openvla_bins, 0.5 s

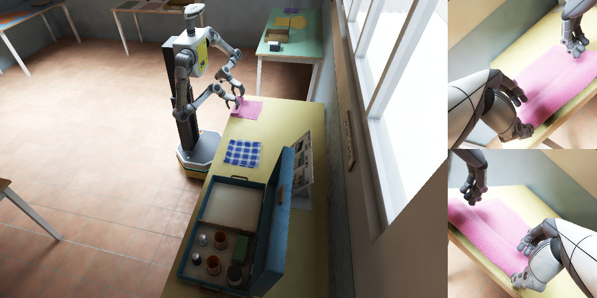R 74 -347 2109, 16 70 70, 98 -6 -16, 42, tips 14 22 134, 25 80 135, 6 80 135, -11 81 131. L 123 -471 2228, 15 73 67, -90 -18 40, 42, tips 14 -22 134, 25 -80 135, 7 -80 135, -12 -81 131. Base. Camera 1326, -5 -70 -71

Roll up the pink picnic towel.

127 142 135 126 146 111 107 128 128 128 128 128 128 128 128 128 128 128 128 126 142 136 119 144 115 106 128 128 128 128 128 128 128 128 128 128 128 128 128 128 128
